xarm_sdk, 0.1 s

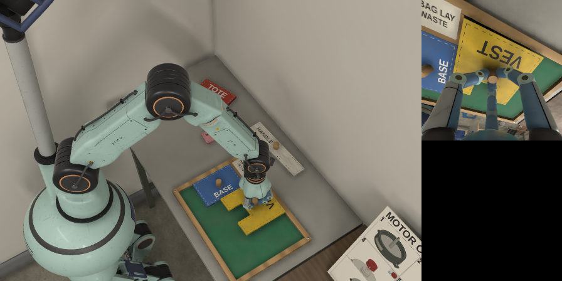R 421 -197 48, 0 0 -100, -3 -100 0, 13, tips 0 -13 145, 14 9 146, -12 7 145. Base. Camera 15 -823 1425, 23 53 -81, 89 -46 -4
arm.set_servo_cartesian([420.8, -196.6, 48.3, 179.9, -0.2, -1.9])
arm.set_gripper_position(78)
arm.move_thumb(0.0, -13.1, 145.4)
arm.move_index(14.1, 8.9, 146.1)
arm.move_middle(-11.8, 7.3, 145.3)
base.move(0.0, 0.0, 0.0)

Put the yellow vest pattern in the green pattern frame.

arm.set_servo_cartesian([420.9, -196.6, 48.3, 180.1, -0.6, -2.4])
arm.set_gripper_position(112)
arm.move_thumb(0.0, 11.6, 129.6)
arm.move_index(-17.8, -11.0, 120.1)
arm.move_middle(17.0, -9.7, 121.5)
base.move(-0.1, 0.1, 0.0)
